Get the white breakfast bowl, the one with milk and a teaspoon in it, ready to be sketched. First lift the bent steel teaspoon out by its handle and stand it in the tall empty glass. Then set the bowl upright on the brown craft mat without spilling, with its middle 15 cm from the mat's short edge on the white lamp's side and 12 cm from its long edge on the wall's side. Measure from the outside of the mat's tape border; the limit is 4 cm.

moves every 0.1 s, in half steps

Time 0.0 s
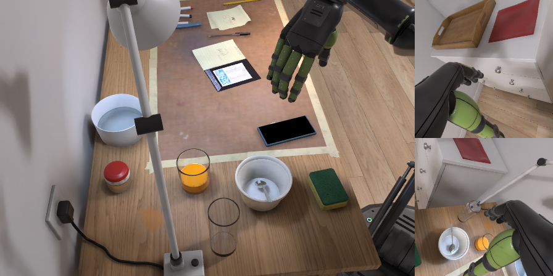C549 R541621389500600499435499424096t515488623i521606624m504606625r487607622l472604602e564614471 L579622298500600499565501576096t515512623i521394624m504394625r487393622l472396602e665587286

R502498500 L502498500
hold
Ri501500500r500489501l500498501
Ri502500500m501500500r500458494l502476507
R504496498m502500500r502436467l506446496
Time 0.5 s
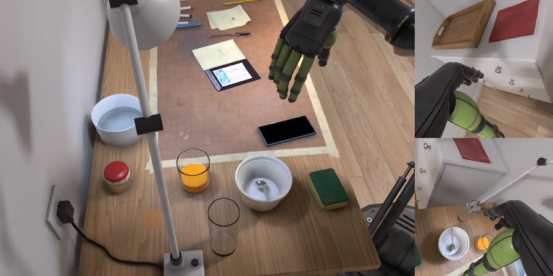C549 R541621389500600499435499424096t515488623i522605624m504606625r487591622l472598605e564614471 L579622298500600499565500576096t515512623i521394624m504394625r487393622l472396602e665587286

Rm502500500r503449447l507439468
Ri501500500r502476456l504462454
Rl502488463
Rl500500483
Rt500501500i500499500m500499500r500501495l501500494
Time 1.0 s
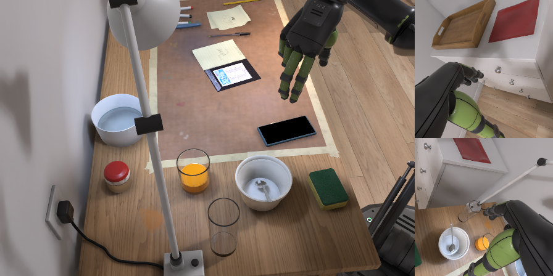C549 R542621389500600499435499424096t515488623i524605624m506606625r490539570l478539561e564614471 L579622298500600499565500576096t515512623i521394624m504394625r487393622l472396602e665587286

R500506494504496500500t500512501i500485501m500488500
R500520484508490502500i500485501
R496538470516480502500t500514501i500487500m500488500
R493558458524472502500t500512500i500489500m500488500
R491570450528466502500t500513500i500488500m500488500e496434468
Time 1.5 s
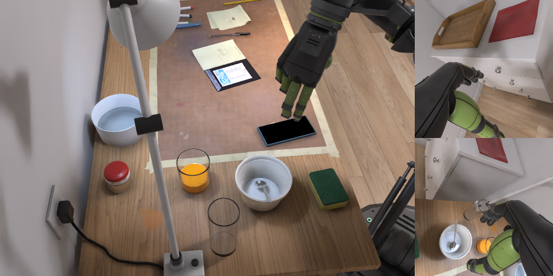C549 R540632382498599513449510415066t515506624i524585625m506589625r490540566l479539559e562609468 L579622298500600499565501576096t515512623i521394624m504394625r487393622l472396602e665587286

R491576448528462504500t500513500i500488500m500488500e495424456
R491578446530462504500t500512500i500488500m500488500e483428436
R491582444530460504500t500510500i500490500m500488500e475434418
R491586442532458504500t500509500i500495500m500490500e469442400
R489588442532458504500t500502500i500497500m500495500e467454384
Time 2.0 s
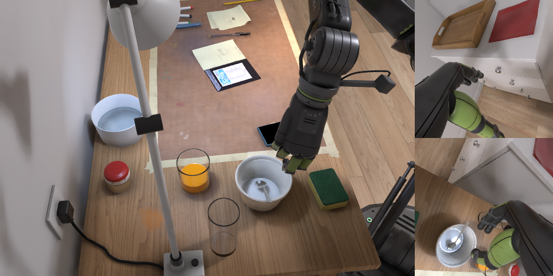C549 R536654368485591539482537409034t515522624i524570625m506571625r490540566l479539559e557589448 L579622298500600499565501576096t515512623i521394624m504394625r487393622l472396602e665587286

R491586444530460504500t500503500m500497500
R493580448528462504500i500498500
R495566456524466502500t500507499i500495499m500496499r500500498l500501499
R496548468518474502500t500502500i500499500m500499500r500500499l500501500e477518430
R498528482510486502500i500501500r500499500e482524464
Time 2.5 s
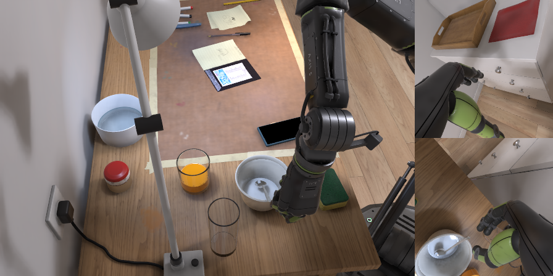C549 R534672357470580553507557418026t515526624i524567625m506568625r490540565l479540559e550586420 L579622298500600499565500576096t515512623i521394624m504394625r487393622l472396602e665587286

R500510494504494502500r500500501l500500501e490516488
Rt500499500e496504498
Rm500501500
R504498500
R502504502t500502500i500499500m500499500
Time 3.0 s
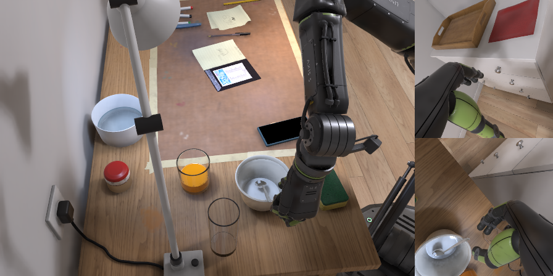C549 R533673356469579553507558419029t515525624i524569625m506569625r490540566l478540560e549588418 L579622298500600499565500576096t515512623i521394624m504394625r487393622l472396602e665587286

R498514506t501509498i500496499m500495498r500500499l501500499
R496528512500498500500t500503500i500499500m500499500r500500499l500499500
R494544518t501510498i499495499m500495499r500500498l500500498
R492550522500498500500t500499500i500501500m500500501r500500501l500500501
R490544522500498500500t500507498i500496499m500496499r500500499l501500499
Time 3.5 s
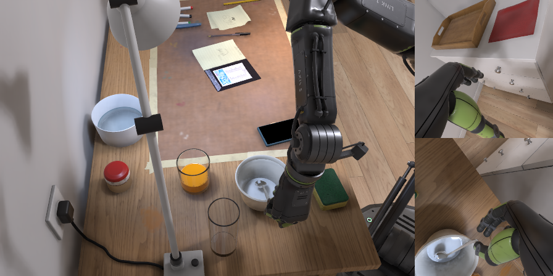C549 R531682360468579553509558419016t516533623i523565625m506564625r490540565l478539559e547592419 L579622298500600499565500576096t515512623i521394624m504394625r487393622l472396602e665587286

R490534520t499495502i501500501m500501501r500500501l501500501 L504498500
R492524516
R496516512i500501501l500500501
Rt500498500
R502500502
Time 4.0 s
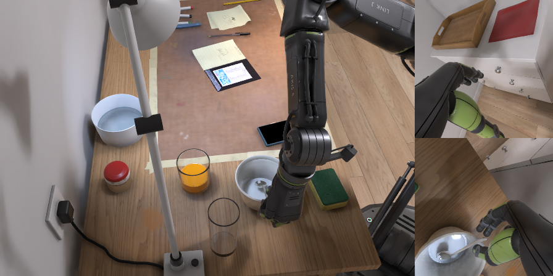C549 R529688364468579553509558419021t515529624i524565626m506565626r490540566l479539560e545595420 L579622298500600499565500576096t515512623i521394624m504394625r487393622l472396602e665587286

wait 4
R504494500
hold
hold
hold
Rt500505500i500495500m500495500
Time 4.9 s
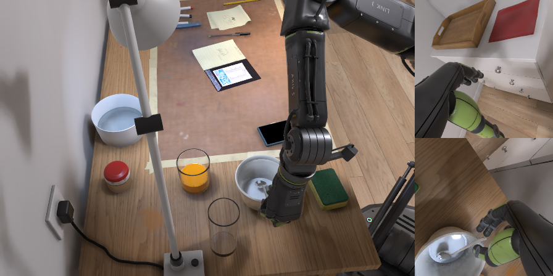C549 R529688364468579553509558419021t515529624i524565626m506565626r490540566l479539560e545595421 L579622298500600499565500576096t515512623i521394624m504394625r487393622l472396602e665587286

hold
Rt500505500i500494500m500494500
Rt500504500i500494500m500494500
Rt500504500i500494500m500494500
Rt500504500i500494500m500494500
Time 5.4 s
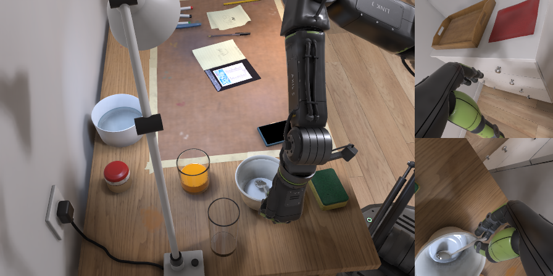C549 R529688364468579553509558419005t515536624i524556626m506556626r490540566l479539560e545595421 L579622298500600499565500576096t515512623i521394624m504394625r487393622l472396602e665587286

Rt500504500i500494500m500494500
Rt500504500
Rt500505500
Rt500502499i499497499m500498499
Rt500506497i499495498m500496497r500500498l500500498
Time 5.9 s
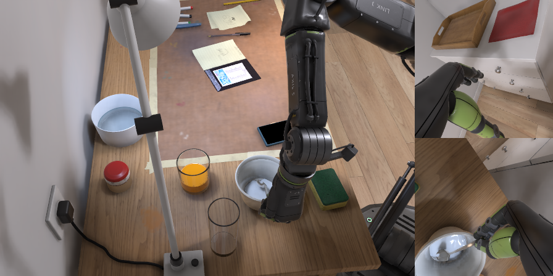C549 R529688364468579553509558419000t515539625i523550626m506552626r490540566l479539560e545595421 L579622298500600499565500576096t515512623i521394624m504394625r487393622l472396602e665587286

Rt501507497i499495498m500495497r500500497
Rt501508498l501500497
Rr500500497
Rt500508498r500500497l501501497
hold
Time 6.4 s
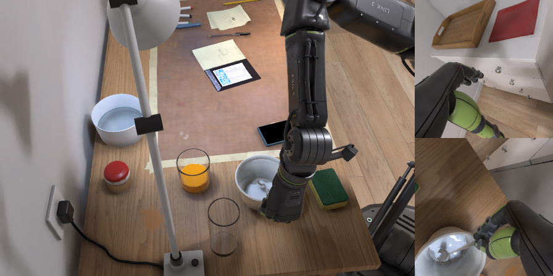C549 R529688364468579553509558419000t515540624i524549625m506551625r490540561l479540555e545595421 L579622298500600499565500576096t515512623i521394624m504394625r487393622l472396602e665587286

R502494502498500500500r500500497l500500498
R502480504496500500500l500500498
R502462508494502500500
R500438514492504498500i499496499m499495498r500501498l500501498
R498418518490506498500
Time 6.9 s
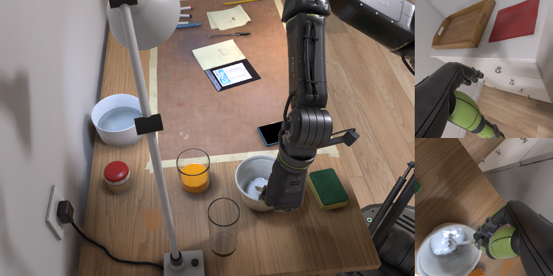C549 R529678366470582549508553416000t516540624i524549625m506550625r490540558l479540553e547594428 L579622298500600500565500576096t515512623i521394624m504394625r487393622l472396602e665587286

R500404520486508498500
R500398522484510498500t500508497r500501499l500501499
R494396520482510496500
R486396514478512496500
R476398504472516494500r499502499
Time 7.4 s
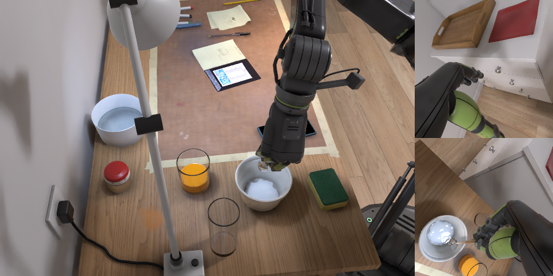C549 R527652370476591535500536407000t516540624i524548625m506550625r490542557l478542552e553596447 L579622298500600499565500576096t515512623i521394624m504394625r487393622l472396602e665587286

R466404496466520492500
R454420485460522492500
R446438475456524493500
R442458465454524493500
R440474461454524493500
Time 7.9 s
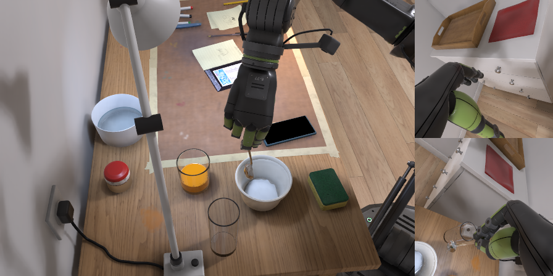C549 R513635363488599500481498402000t516540624i524548625m506550625r490543556l478542551e553602453 L579622298500600499565500576096t515512623i521394624m504394625r487393622l472396602e665587286

R442484461456522495500
R448490463462520494500
R462494472470516496500
R478496480480510498500
R490496490490506500500
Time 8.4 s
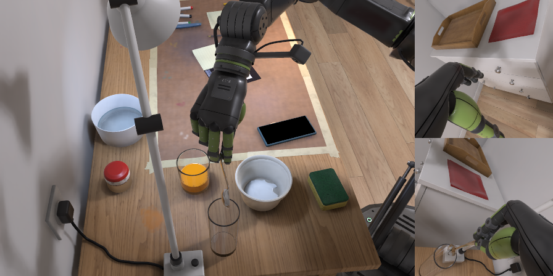C549 R502634354491596475467473409000t516540624i524548625m506550625r490543556l478542551e551607452 L579622298500600499565500576096t515512623i521394624m504394625r487393622l472396602e665587286

hold
hold
hold
hold
R502512500502500502500
